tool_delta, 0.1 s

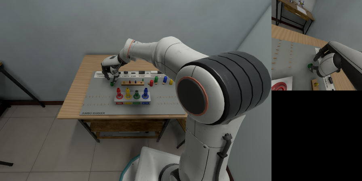R -155 547 545, -7 100 4, -83 -8 55, 6, tips 30 43 177, 30 90 178, 8 51 102, -13 47 96, -28 48 88. Camera 1435, 0 78 63, 100 0 0

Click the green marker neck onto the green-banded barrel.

R500500502500500501499t500499501m500500501r500500499l502501500
